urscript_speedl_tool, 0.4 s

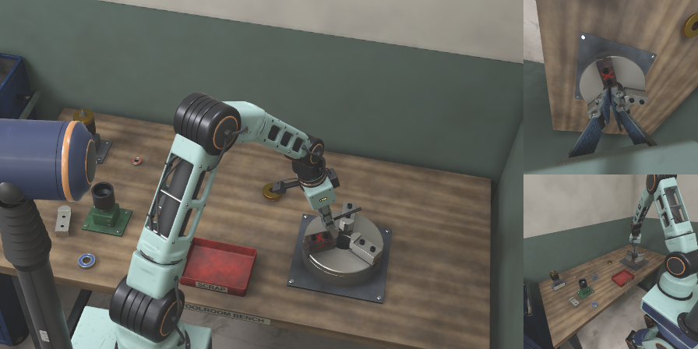R 203 1428 1220, 28 96 10, -31 -1 95, 5. Base. Camera 1592, 2 72 69, 100 -3 0

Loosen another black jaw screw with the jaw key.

speedl(in_tool([0.019, 0.001, 0.040, 0.00, -0.27, 0.00]), a=5)
rq_move(255)
set_base([0.000, 0.000, 0.000])
